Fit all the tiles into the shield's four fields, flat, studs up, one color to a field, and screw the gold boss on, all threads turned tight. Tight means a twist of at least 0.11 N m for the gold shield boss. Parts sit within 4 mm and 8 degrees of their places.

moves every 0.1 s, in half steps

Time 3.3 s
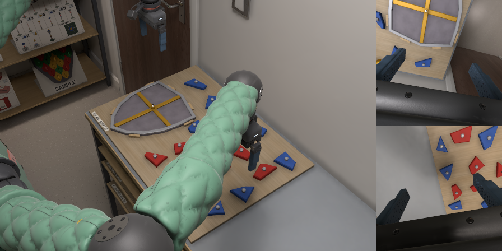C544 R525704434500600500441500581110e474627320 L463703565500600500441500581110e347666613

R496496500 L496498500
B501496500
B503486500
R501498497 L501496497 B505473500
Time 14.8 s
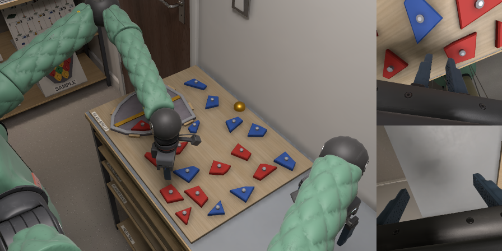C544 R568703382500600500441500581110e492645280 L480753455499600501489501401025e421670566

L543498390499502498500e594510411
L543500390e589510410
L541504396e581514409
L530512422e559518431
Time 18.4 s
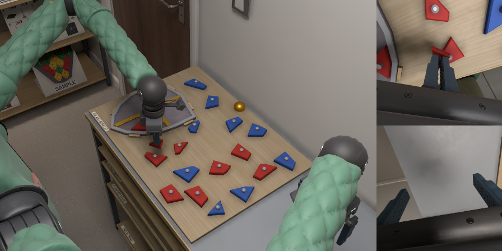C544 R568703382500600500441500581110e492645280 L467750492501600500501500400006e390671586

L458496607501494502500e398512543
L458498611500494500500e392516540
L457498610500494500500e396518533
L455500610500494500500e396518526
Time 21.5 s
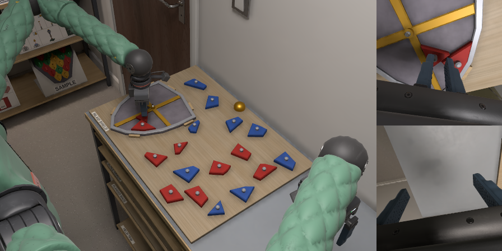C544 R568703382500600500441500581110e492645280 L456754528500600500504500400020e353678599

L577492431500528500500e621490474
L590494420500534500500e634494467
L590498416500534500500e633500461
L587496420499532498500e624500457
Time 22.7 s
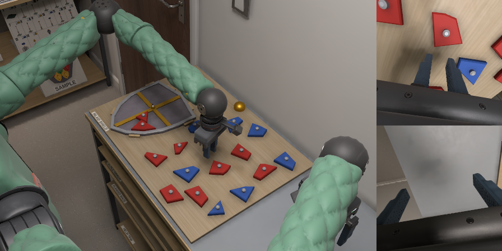C544 R568703382500600500441500581110e492645280 L513754477499600500436500423025e424678565

L538516465499514498500
L518510486499506498500
hold
hold
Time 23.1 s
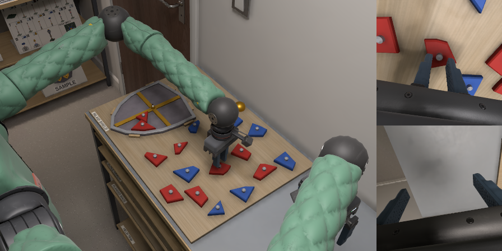C544 R568703382500600500441500581110e492645280 L519756472500600500431500427025e430681561

hold
L497510499
L496522500
L496522502
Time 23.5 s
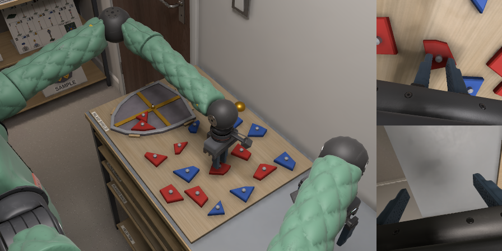C544 R568703382500600500441500581110e492645280 L519759472500600500431500427025e430682561

L496514502500500500475
L498506501
hold
hold
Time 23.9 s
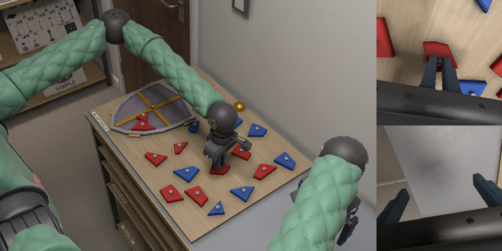C544 R568703382500600500441500581110e492645280 L519761472500600500431500427010e430684561

hold
hold
L496492502
L496470502e504486494
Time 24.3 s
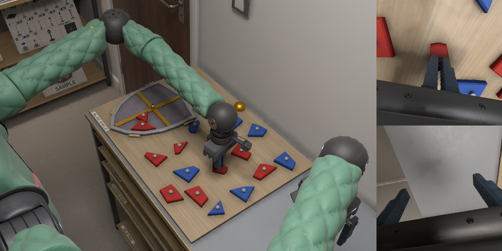C544 R568703382500600500441500581110e492645280 L519761472500600500431500427006e430684561

L495448503
L485446510502504499500
L468460525500510500500
L444472553500518500500
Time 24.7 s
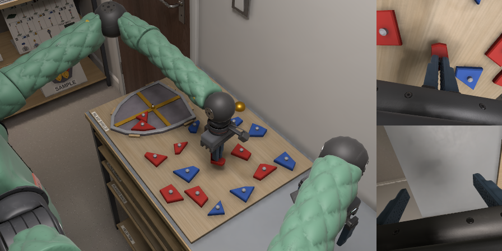C544 R568703382500600500441500581110e492645280 L516752475500600500429500430005e426678563

L422484576500522500500
L410492584500526500500
L410496582498526501500e413506563
L410498582499526503500
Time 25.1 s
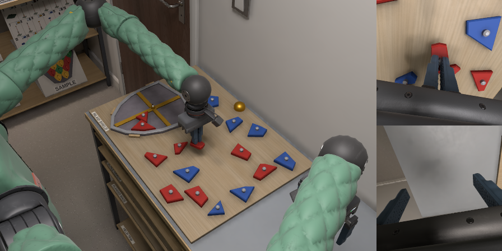C544 R568703382500600500441500581110e492645280 L498750492501600500417501444005e407677579

L413498580501526502500
L410498584501528502500
L412498583500526500500e395514549
L410500584500526500500e393508541
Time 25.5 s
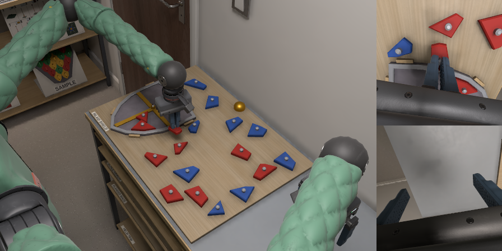C544 R568703382500600500441500581110e492645280 L480750510501600500408500462006e383679591

L415502580501524502500
L435506558501518502500
L458512537500512500500
L481518516500506500500
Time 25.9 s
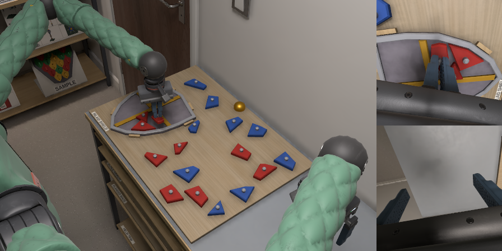C544 R568703382500600500441500581110e492645280 L466752523501600500403500475006e364682597

L494522505
L498514501
hold
L496498500500500500500
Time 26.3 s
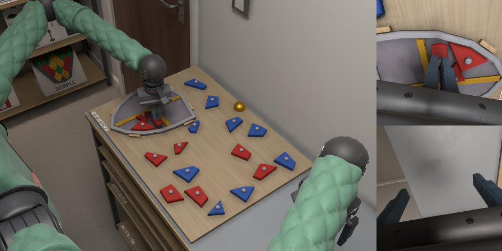C544 R568703382500600500441500581110e492645280 L465755524500600500403500476006e363684598

hold
hold
hold
L500500500500502500500
L501504502
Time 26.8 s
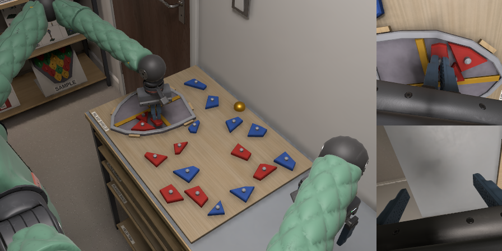C544 R568703382500600500441500581110e492645280 L465755524500600500403500477006e364684597

L501510502
L498514501
L497514499
L497510499500502500514
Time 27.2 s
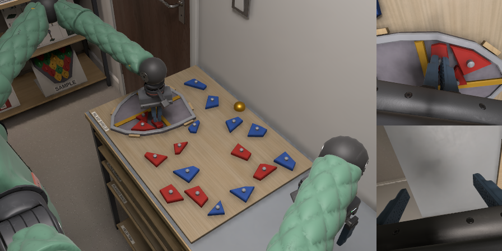C544 R568703382500600500441500581110e492645280 L466758524500600500403500477006e364685598

L498506501
hold
hold
hold
hold
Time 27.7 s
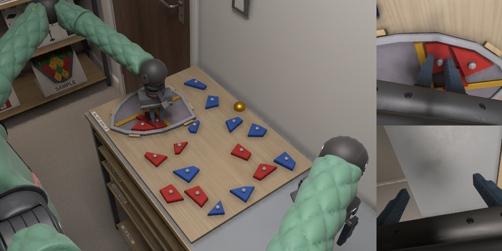C544 R568703382500600500441500581110e492645280 L466760524500600500403500478020e365686598

L497478499e505486497
L499464498
L512466492499502498500
L528478481500506500505
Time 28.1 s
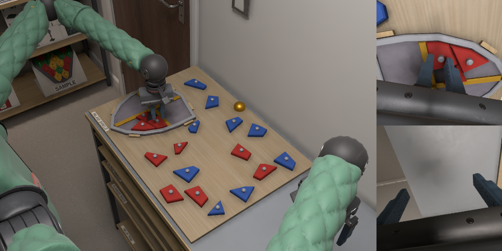C544 R568703382500600500441500581110e492646280 L468754523500600500402500479020e365683597

L556486465500510500500
L582492449500516500500
L592496442500518500500e618496458
L593496441500518500500
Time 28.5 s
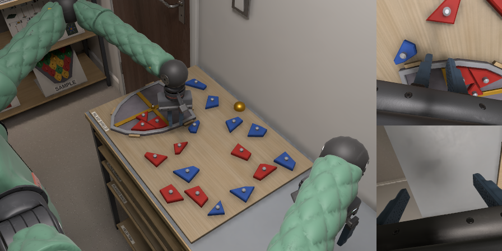C544 R568704382500600500441500581110e492645280 L485753512499600500401499490025e384682591

L593496441501518497500
L590498443501518497500
L591496445499518498500
L591496445499518498500e600508437
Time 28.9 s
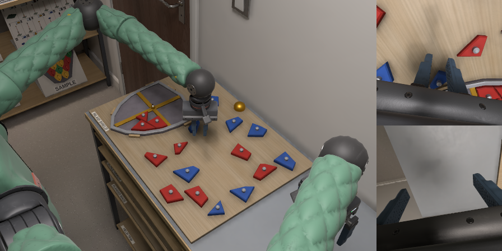C544 R568703382500600500441500581110e492645280 L506753499499600500400499504025e406682580

L592498442499518498500e595508436
L592496442501518497500e594508429
L590498443501518497500
L590496443499518498500
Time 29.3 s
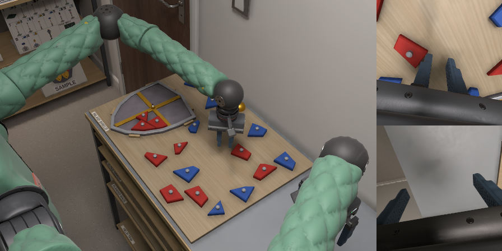C544 R568703382500600500441500581110e492645280 L526753486499600500402499517025e425683566

L592496444499518498500
L592496444501518497500
L592502442501518497500
L585506447499516498500
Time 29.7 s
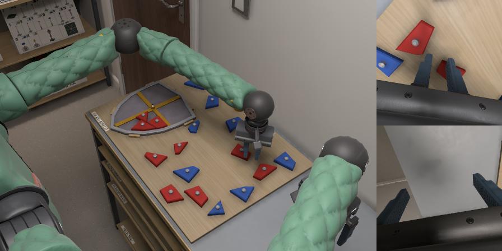C544 R568703382500600500441500581110e492645280 L547754474500600500405500530025e441686549

L565512460499512498500
L539514475501508497500
L518508491
hold
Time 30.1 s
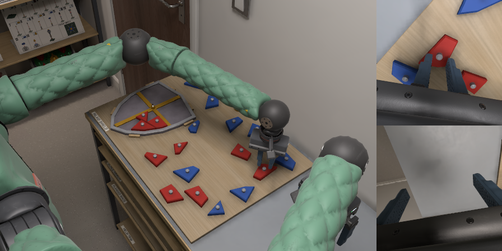C544 R568703382500600500441500581110e492645280 L555756469500600500406500535025e449689539

hold
L496498500500500500500
L497500499
L497510499
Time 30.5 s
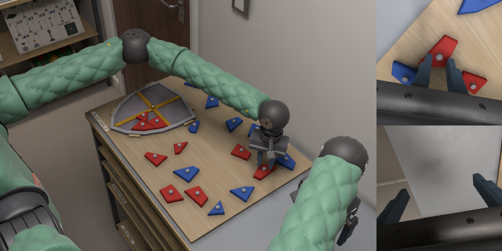C544 R568703382500600500441500581110e492645280 L555757469500600500406500535025e449689539

L498520501
L496520502
L496514502500500500475
hold
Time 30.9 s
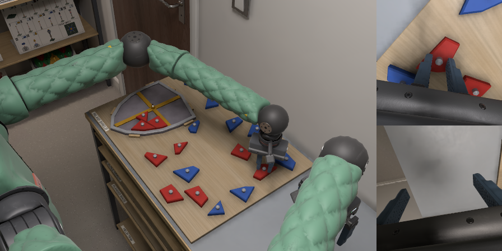C544 R568703382500600500441500581110e492645280 L555761469500600500406500535021e449691539

L497500499
hold
hold
hold
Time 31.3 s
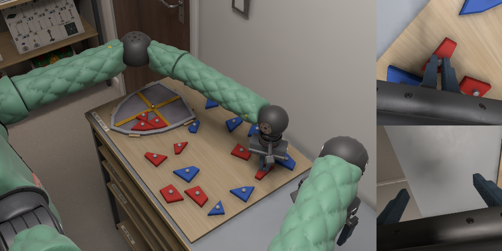C544 R568703382500600500441500581110e492645280 L555761469500600500406500535008e449692539

L498492501
L498470501
L496448500500498500500
L481446507500488500500
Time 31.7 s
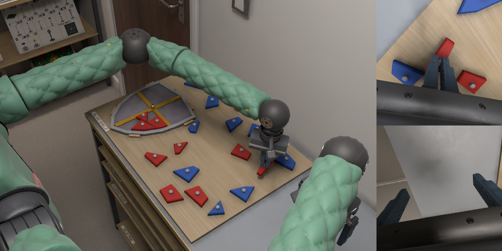C544 R568703382500600500441500581110e492645280 L554755469500600500406500533006e449689539

L463460516500476500500
L437474530499454498500e468480543
L413482540500434500500e451476561
L400490547498426501500
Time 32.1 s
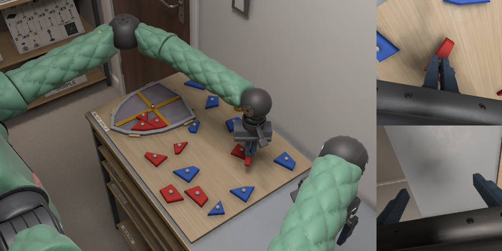C544 R568703382500600500441500581110e492645280 L540750476501600500400501495006e440682550

L397496548498424501500
L399498545499424503500
L399498545501424502500
L399498545501424502500e431484558
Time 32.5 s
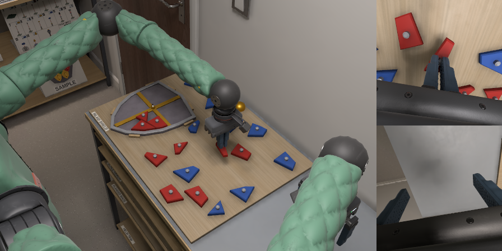C544 R568703382500600500441500581110e492645280 L518750486501600500418501442006e424678566

L397496548500422500500e427482555
L398498547498424501500e427486551
L397498548499424503500
L399498545499424503500
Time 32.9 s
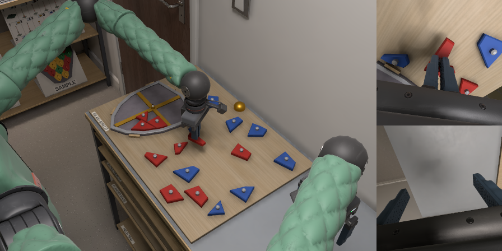C544 R568703382500600500441500581110e492645280 L497750496500600500462500407006e406674578

L398498547500422500500
L398498547500424500500
L397498548501424502500e412492538
L398498546499422503500e410490535
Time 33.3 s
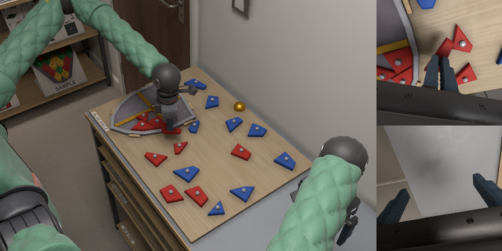C544 R568703382500600500441500581110e492645280 L476750506501600500518500402006e385671588

L402496546498424501500
L398498547500424500500
L400498547501426502500
L400500547501424502500e398504521
